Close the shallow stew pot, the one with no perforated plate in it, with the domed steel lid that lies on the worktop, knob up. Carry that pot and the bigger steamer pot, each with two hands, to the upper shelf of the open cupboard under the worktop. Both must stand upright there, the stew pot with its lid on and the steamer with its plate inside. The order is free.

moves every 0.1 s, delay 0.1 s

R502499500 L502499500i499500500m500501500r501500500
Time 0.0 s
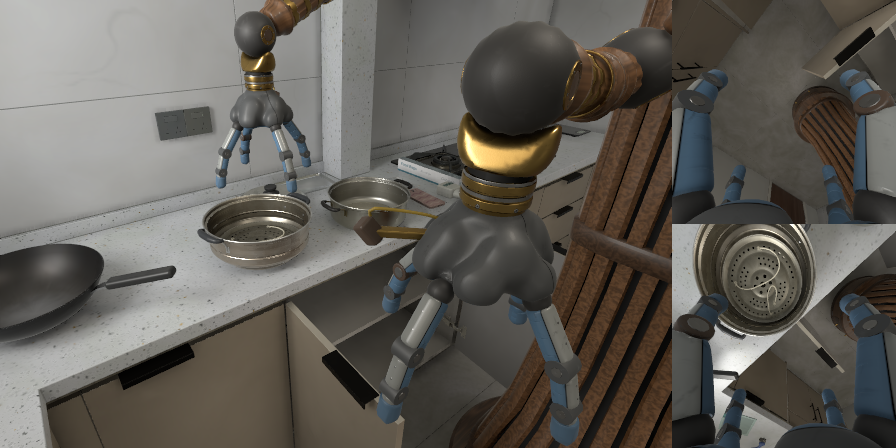C528 R459580472500600500560500420195t500390679i609500679m500609679r391500679e529463534 L532581333500600500440500580195t500610679i610500679m500390679r390500679e607517405

R496501508500511500500t500506500i494500500m500494500r506500500 L496497503t500494500i494500500m500506500r506500500
R486504522500527501500t500512500i489500500m500489500r511500500 L487493507501501502500t500488500i488500500m500512500r512500500
R481507532500537501500t500511500i489500500m500489500r511500500e504513500 L481491511t500489500i489500500m500512500r512500500
R481509534500540500500t500508500i489500500m500489500r511500500e502513498 L480492513501501502500t500492500i489500500m500511500r511500500
R482508534501540501500t500505500i489500500m500489500r511500500e502512498 L479493513501502503500t500494500i489500500m500511500r511500500
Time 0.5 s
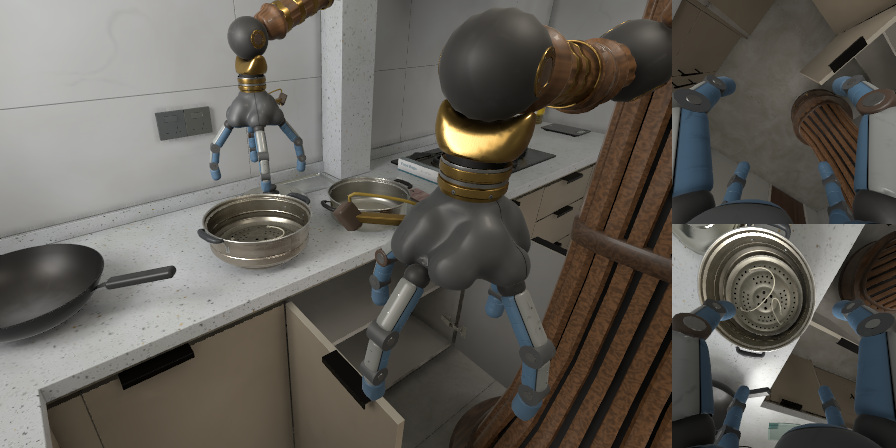C528 R453583482500600500521500402175t500403679i598500679m500598679r402500679e531467535 L526579337499600501441498581174t500598679i597500679m500403679r403500679e605515406

R483507533501539502500t500505500i489500500m500489500r511500500e501513497 L479493512501502504500t500495500i489500500m500511500r511500500
R485506533501539502500t500506500i489500500m500489500r511500500e502514497 L479494513501502505500t500494500i489500500m500511500r511500500
R486506533501539502500t500507500i489500500m500489500r511500500e501514496 L478494514500502505500t500493500i489500500m500511500r511500500
R487507533501539502500t500508500i489500500m500489500r511500500e500513495 L478495515499502505500t500492500i489500500m500511500r511500500
R487507534500539502500t500508500i489500500m500489500r511500500e499512494 L477496516499502506500t500491500i489500500m500511500r511500500
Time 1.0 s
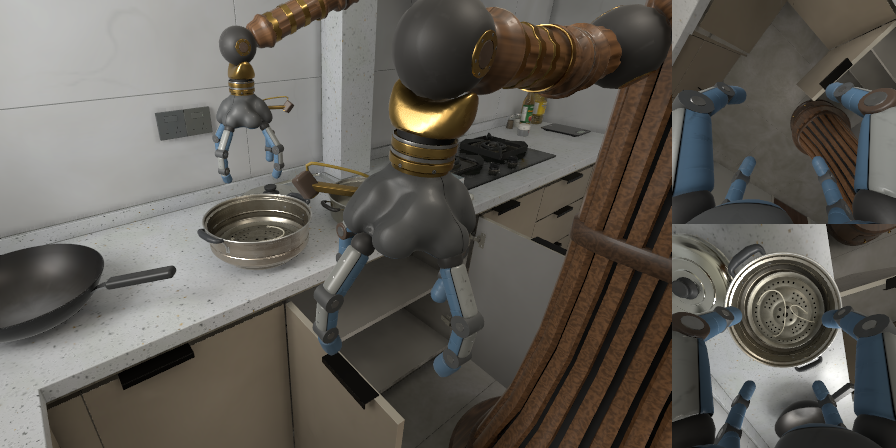C528 R443588501499600501447500415148t500412679i580500679m500580679r420500679e533473534 L512576344492600502444494583147t500587679i580500679m500420679r420500679e601510407

R488507534500539503500t500509500i489500500m500489500r511500500e498513494 L476498517498503506500t500491500i488500500m500512500r512500500
R490507535501539503500t500509500i489500500m500489500r511500500e499512494 L475498518497503506500t500491500i488500500m500512500r512500500
R492507535500539503500t500509500i488500500m500488500r512500500e498512494 L474499519497503507500t500491500i488500500m500512500r512500500
R493507534500539503500t500509500i488500500m500488500r512500500e498511493 L473500519496503507500t500491500i488500500m500512500r512500500
R495507535500539504500t500510500i488500500m500488500r512500500e498511494 L473501519495503507500t500489500i488500500m500512500r512500500
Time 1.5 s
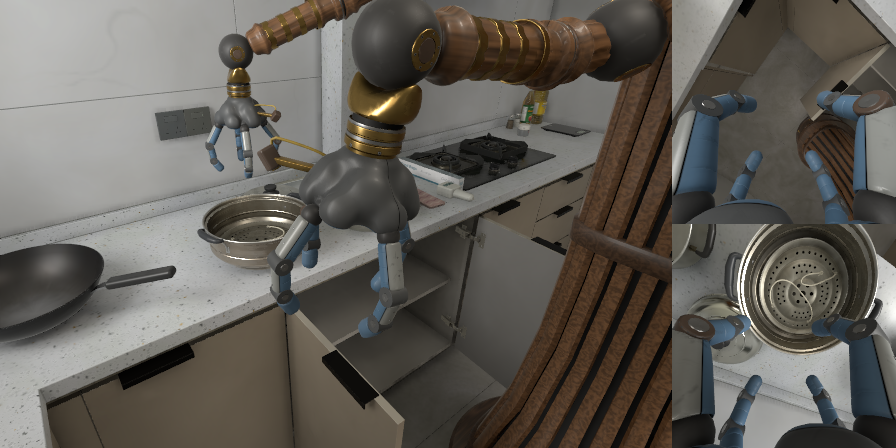C528 R436593521497600502403497475117t500427679i563500679m500563679r437500679e534479533 L497575354481598498450492586115t500573679i562500679m500438679r438500679e601508409

R495506535500539504500t500512500i487500500m500487500r513500500e498510493 L471501521495503508500t500488500i488500500m500513500r513500500
R497506535499539504500t500512500i487500500m500487500r513500500e498511493 L471503522494503508500t500488500i487500500m500513500r513500500
R499506535499538504500t500513500i487500500m500487500r513500500e498511493 L470505523493503508500t500487500i487500500m500513500r513500500
R500506536499538505500t500513499i487500499m500487499r513500499e498510493 L469506524492504507500t500487500i487500500m500513500r513500500
R502506536499539505500t500513499i494500499m500494499r506500499e498510493 L468507525491504507500t500487500i494500500m500506500r506500500
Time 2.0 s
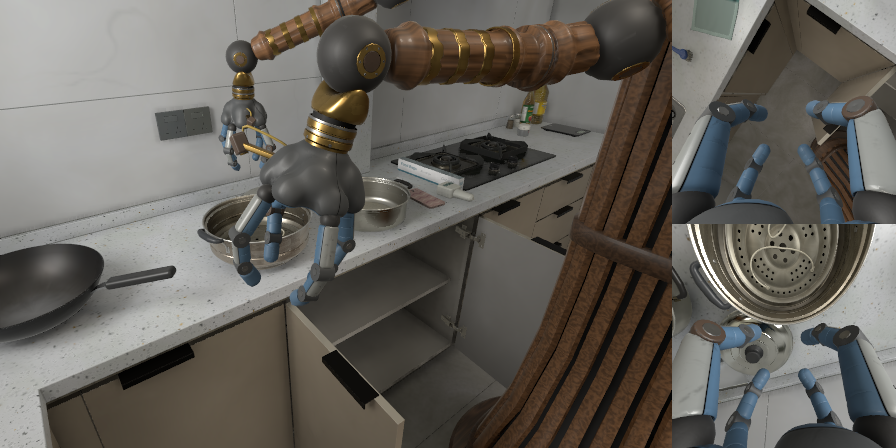C528 R433597541493600504413492548079t500446679i544500679m500544679r456500679e535484531 L479578366469594488455496589076t500553679i543500679m500457679r457500679e601508410

R503505535498537505500t500513500i495500500m500495500r505500500e499508493 L468508524491504508500t500487500i494500500m500505500r505500500
R505505532498534506500t500511500 L470509524491504508500t500498499i496500499m500504499r504500499
R505503522499524504500t500505498i488500496m500488496r512500496 L479505517494503506500t500493497i485500495m500514495r514500495
R504500509500510502500t500502500i499500500m500499500r501500500 L493502507t500496500i499500500m500501500r501500500
R502498501501502501500t500504499i494500498m500494498r506500498 Lt500497501m500497501r497500501
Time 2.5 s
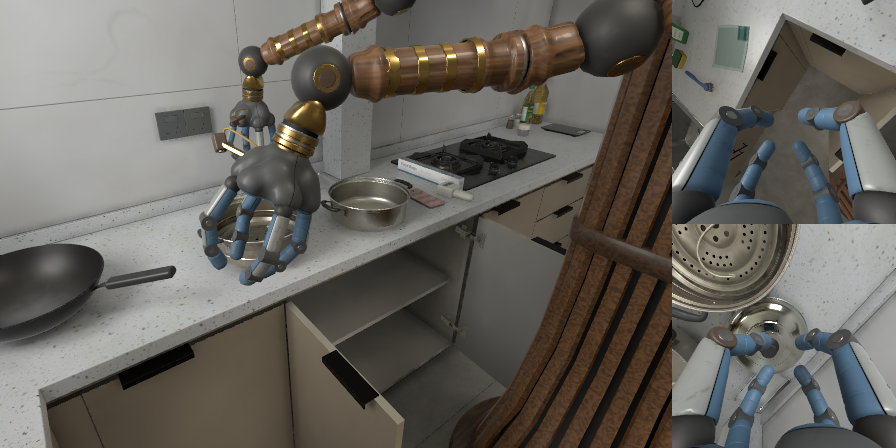C528 R434601557488599506455489589051t500462678i533500677m500533677r467500677e537487531 L464581378458588478461505592050t500539678i530500677m500470677r470500677e597506406

Rt500512496i487500494m500487494r513500494 L503499498t500498501i506500502
Rt500499500i501500500m500501500r499500500
R502498499t500496502i508500503m500508503r492500503
hold
L503498500
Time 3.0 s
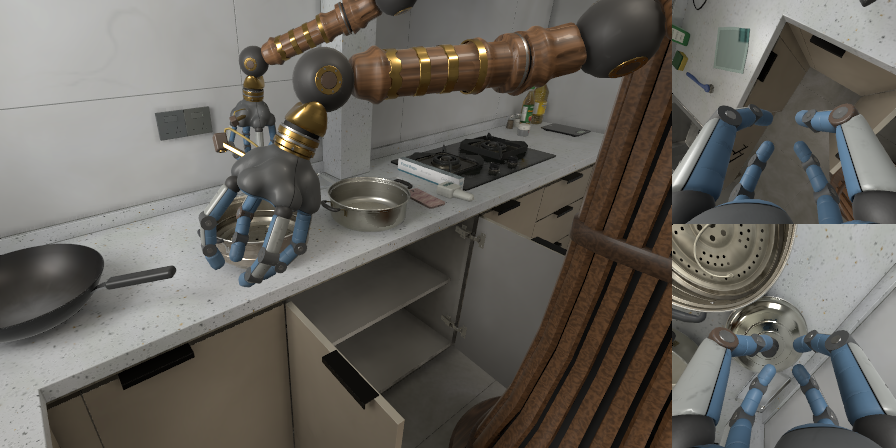C528 R434601557488599507456488589050t500464678i533500678m500533678r467500678e537487531 L464582378457588478461504592052t500536679i535500679m500465679r465500679e597507406

hold
L503498499
hold
hold
hold
Re495508491
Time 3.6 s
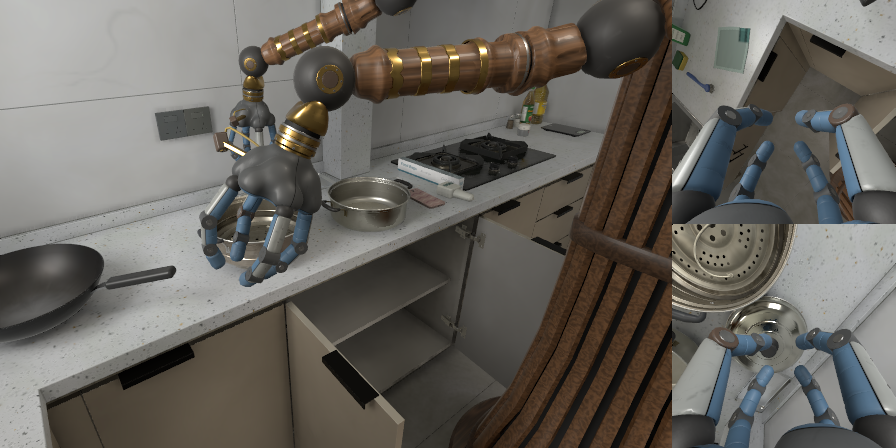C528 R434601557488599507455488589054t500463679i536500679m500536679r464500679e537487531 L464581378457588478461504592052t500536679i536500679m500465679r465500679e598507407

Re497514489
Re498517488
Re498516488
Re497515488
Re496514487
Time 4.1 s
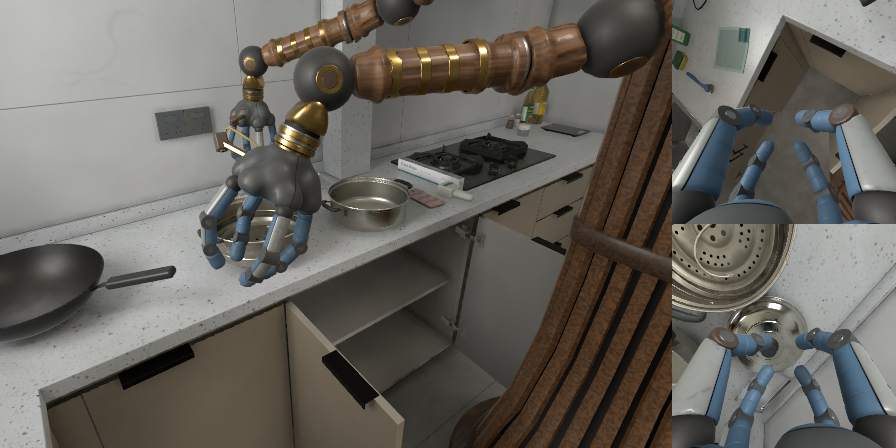C528 R434600557488599507455488589054t500463679i536500679m500536679r464500679e539494529 L464581378457588478461504592052t500536679i536500679m500465679r465500679e598507406

Re495513486
Re494512486
R502498499500500500500e494512486
R502498499e493511486
Re493510486
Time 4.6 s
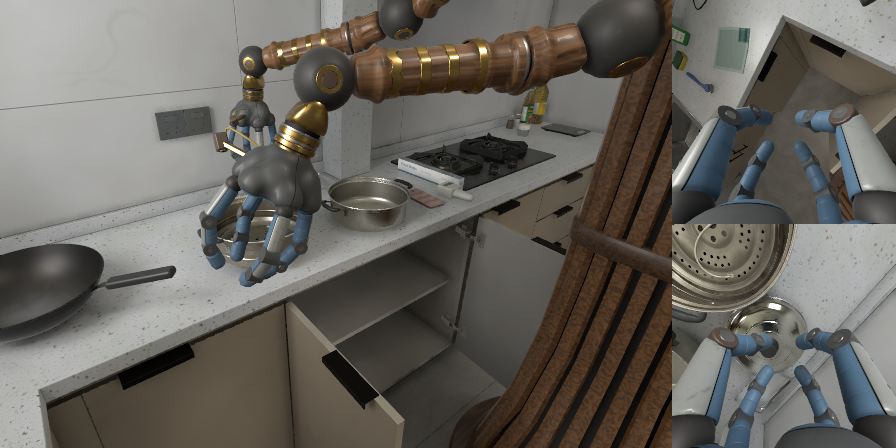C528 R434600557488599506455489589054t500463679i536500679m500536679r464500679e540502524 L464581378457588478461504592052t500536679i536500679m500465679r465500679e598507407

Re492508486
Re492507485
Re491506485
Re491506486
Re491505486
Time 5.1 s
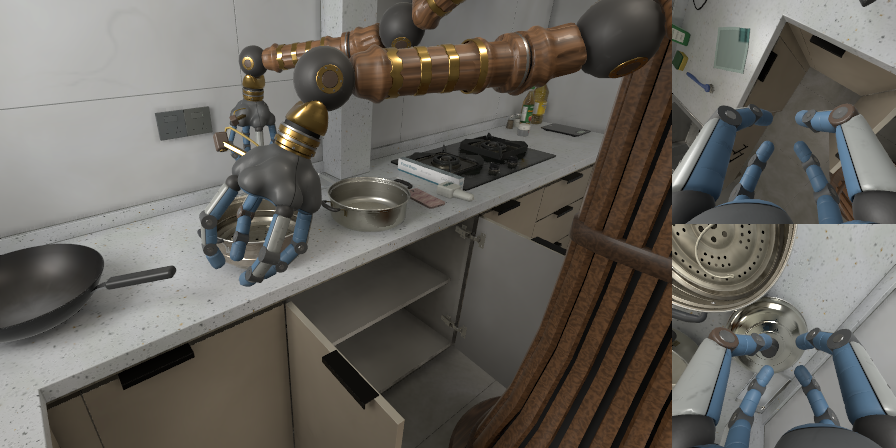C528 R434600557488599506455489589054t500463679i536500679m500536679r464500679e540508518 L464581378457588478461504592052t500536679i536500679m500465679r465500679e598507407

Re490504486
Re490503486
Re490502487
Re489501487
Re489500487
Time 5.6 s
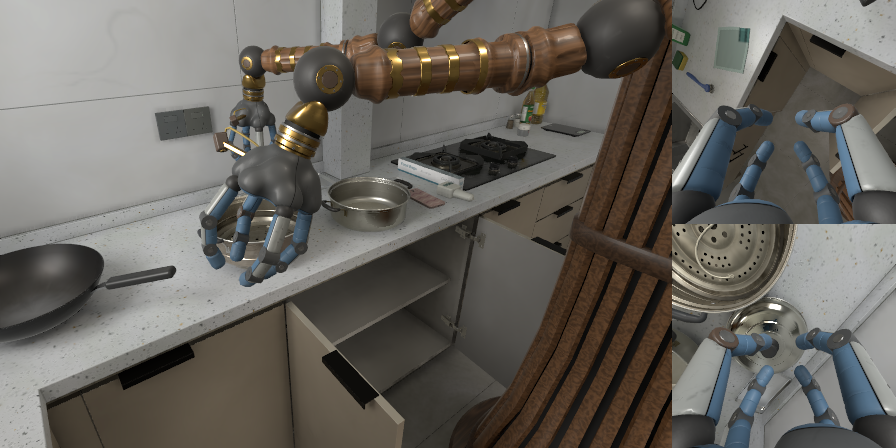C528 R434600557488599506455489589054t500463679i536500679m500536679r464500679e539513512 L464581378457588478461504592052t500536679i536500679m500465679r465500679e598507407

Re489500487
R502499498
Re491496495
hold
hold
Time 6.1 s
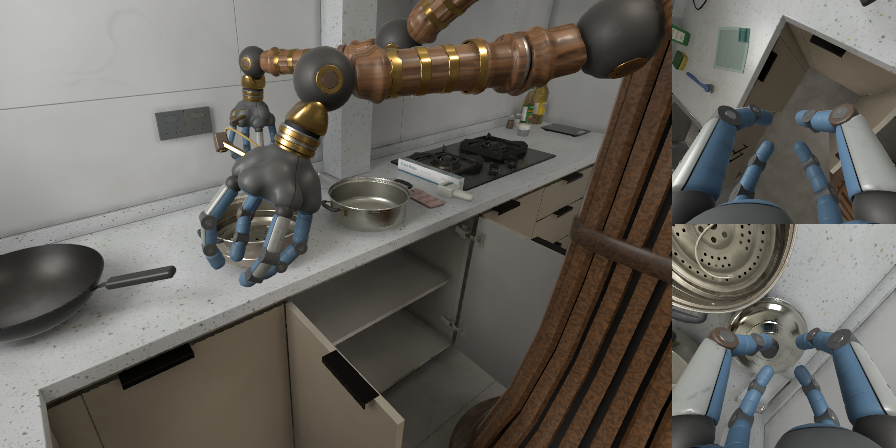C528 R434600557488599507455489589054t500463679i536500679m500536679r464500679e537516506 L464581378457588478461504592052t500536679i536500679m500465679r465500679e598507407

hold
R502499500 L502500500
R502504500e494499500 L502505500e496502498
R502512499e494509500 L502512499e496511498
R502519499e494515500 L502519499e496518497
R502522500e493515500 L501523500e496520496
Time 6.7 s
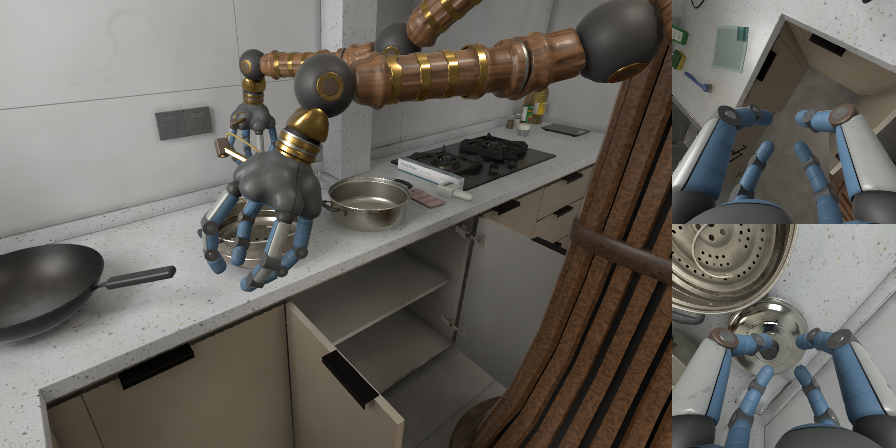C528 R434604557488599507455489589054t500463679i536500679m500536679r464500679e536519506 L464585378457588478461504592052t500536679i536500679m500465679r465500679e598509407

R502522500e493514501 L502523500e496519496
R502517499e495514501 L502518499e497518498
R503509499e496512501 L502510500e497513499
hold
R502498500
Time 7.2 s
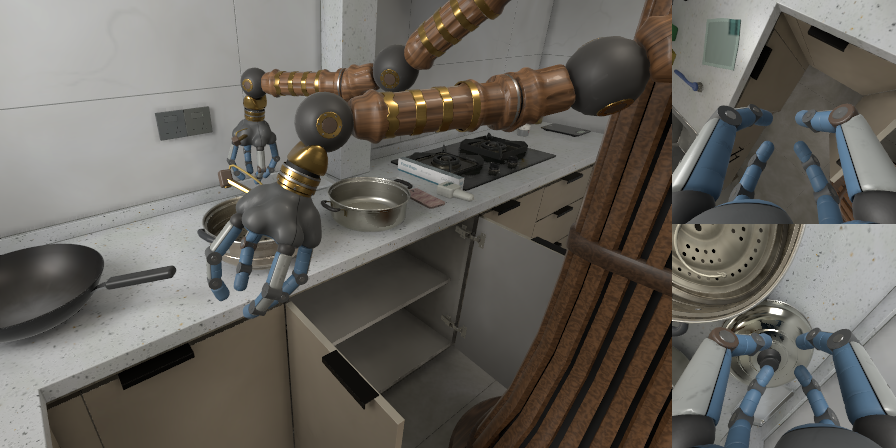C528 R434615557488599507455489589054t500463679i536500679m500536679r464500679e537530506 L464596378457588478461504592052t500536679i536500679m500465679r465500679e598521407

hold
hold
L502499499
R507501503500505501500
R518505511500515503500
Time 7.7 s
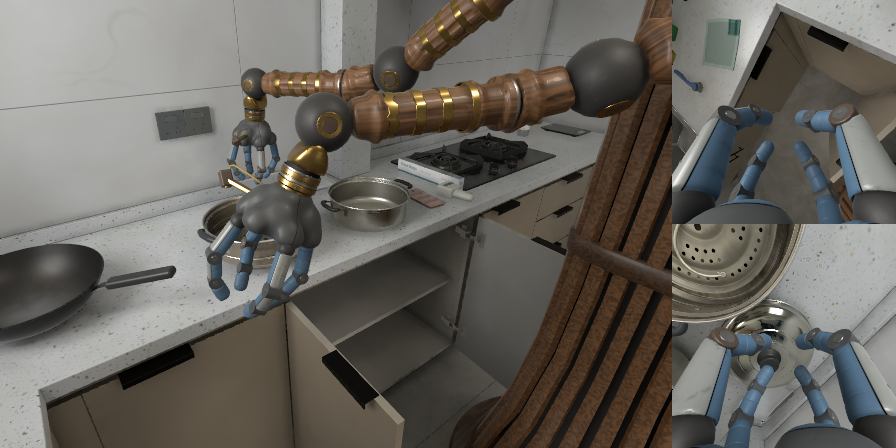C528 R434615557488599507455489589054t500463679i536500679m500536679r464500679e536530506 L464596378457588478461504592052t500536679i536500679m500465679r465500679e598521407

R525510517501521504500
R524515518501521504500
R519519515501518503500
R513521511501513502500
R507520507501508502500
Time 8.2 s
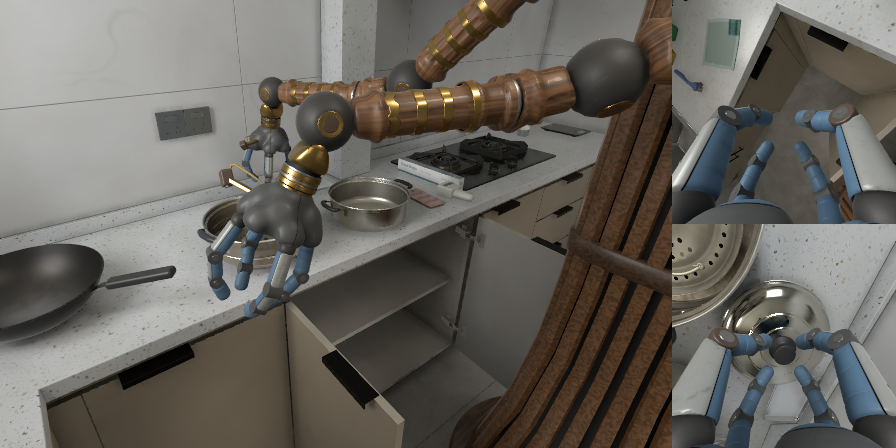C528 R444622565485598512488486598054t500463679i536500679m500536679r464500679e545537505 L464595378457588478461504592052t500536679i536500679m500465679r465500679e598521407

R503517505
R501511503500501501500
hold
hold
hold
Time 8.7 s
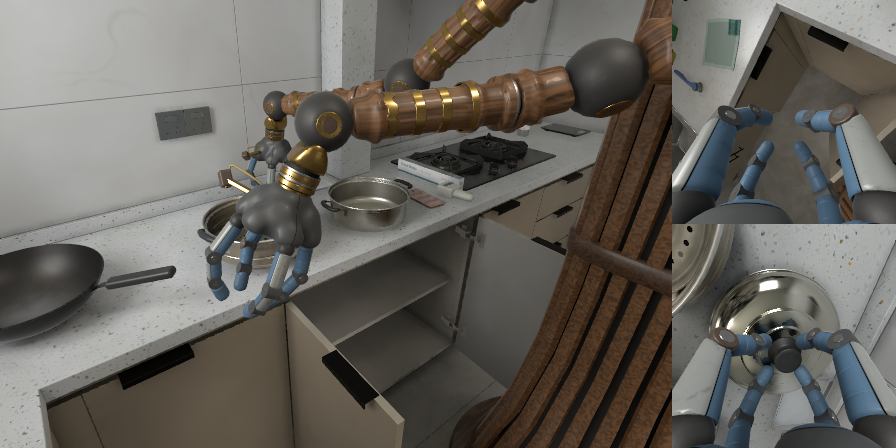C528 R445630568485598513496486599054t500463679i536500679m500537679r464500679e544536505 L464596378457588478461504592052t500536679i536500679m500465679r465500679e598521407

hold
R502499499
hold
R503498499
R504497499
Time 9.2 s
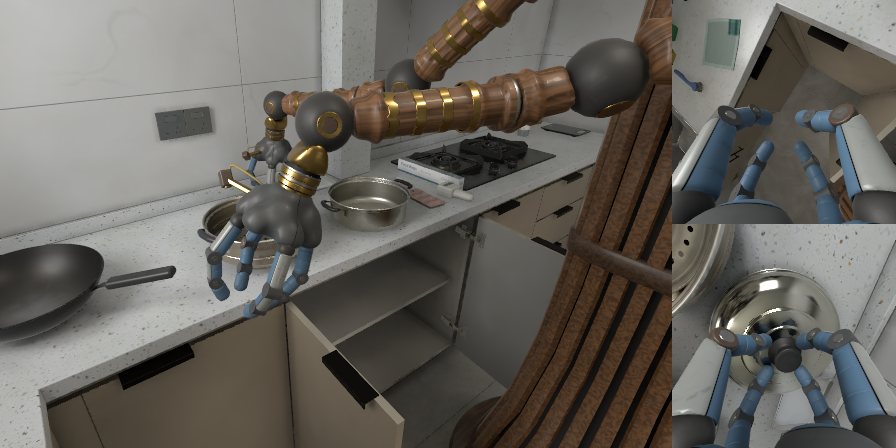C528 R445630568484598513496486599054t500463679i536500679m500537679r464500679e544537505 L464596378457588478461504592052t500536679i536500679m500465679r465500679e598521407

hold
hold
hold
Rt500504500i496500500m500496500r504500500
Rt500505500i495500500m500495500r505500500
Rt500505500i495500500m500499500r505500500
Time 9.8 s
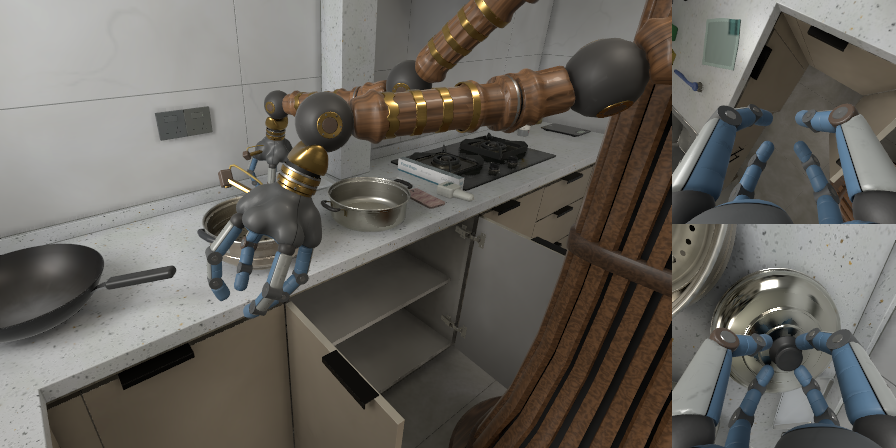C528 R446630568484598513496486599051t500465679i535500679m500536679r465500679e544537505 L464596378457588478461504592052t500536679i536500679m500465679r465500679e598521407

Rt500505500i495500500m500501500r505500500
Rt500505500i498500500r505500500
Rt500505500i501500500r505500500
Rt500505500i501500500r505500500
Rt500505500r505500500
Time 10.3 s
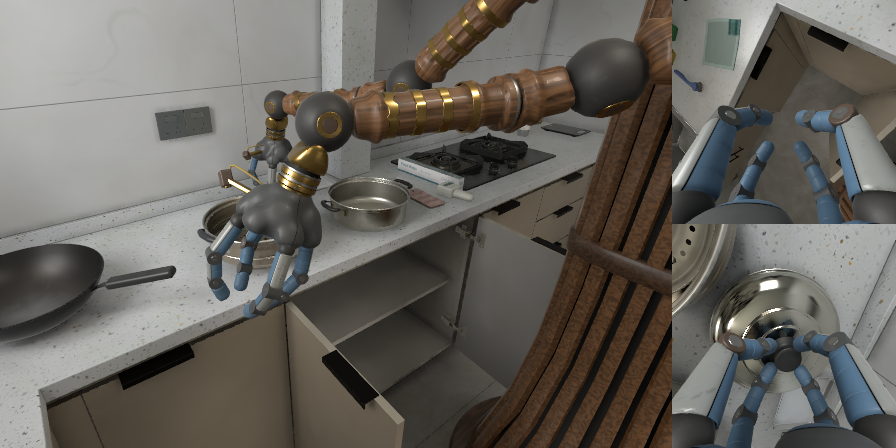C528 R446630568484598513496486599044t500473679i532500679m500536679r473500679e544537505 L464596378457588478461504592052t500536679i536500679m500465679r465500679e598521407

Rt500505500r505500500
Rt500505500r500500499
Rt500505500
Rt500503499i495500498m500495498r506500498
Rt500511493i481500491m500479491r521500491
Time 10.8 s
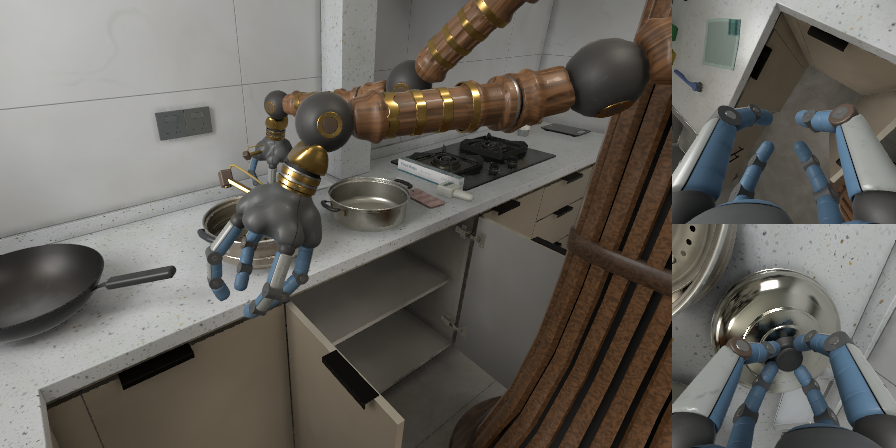C528 R446630568484598513496486599038t500480680i532500679m500537679r475500679e544537505 L464596378457588478461504592052t500536679i536500679m500465679r465500679e598521407

Rt500518489i471500485m500469485r529500484
Rt500517489i473501486m500471485
Rt500516490
Rm500472486
Rr526501484
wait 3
R502496499
hold
hold
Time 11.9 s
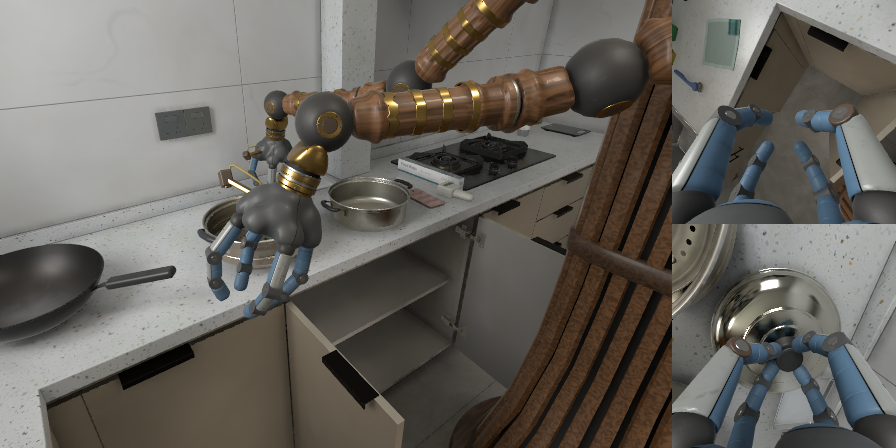C528 R446630568485598513496486599034t500481678i530499678m500534679r478499678e544537504 L464596378457588478461504592052t500536679i536500679m500465679r465500679e598521407

R502497500
hold
R502496500i474503486m501472486r526502484
R504482501
R506464503
R506455504t500518489i471503484m501468483r530502481
R507452504t500520487i467503481m501465480r533502478e504497508
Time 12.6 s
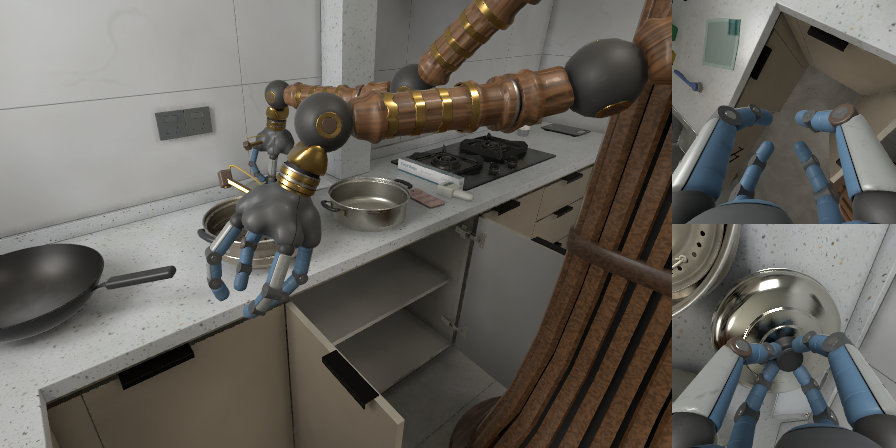C528 R447620569484598514496486599033t500481678i530500678m500534679r478500678e547539504 L464596378458588478461504592052t500536679i536500679m500465679r465500679e598521407

R509453504500501499500t500522486i464503478m501462478r536502475e504496509
R511454504500502499500e503497507
R522462503500508500500m501462477e509505501
R536471501501514500500e518514494
R547483499502518500500e524520487
